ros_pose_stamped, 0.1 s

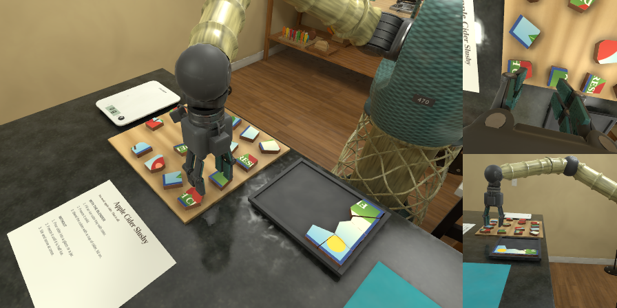R 889 -283 67, 1 1 -100, -97 24 -1, 57. Camera 1183 5 505, -58 -45 -68, -62 78 0
pose: {position: {x: 0.8894, y: -0.2830, z: 0.0666}, orientation: {x: -0.616, y: 0.788, z: 0.000, w: 0.005}}
gripper: {position: 0.0573}

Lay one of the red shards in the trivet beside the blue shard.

pose: {position: {x: 0.9004, y: -0.3440, z: 0.0661}, orientation: {x: -0.570, y: 0.821, z: -0.004, w: 0.005}}
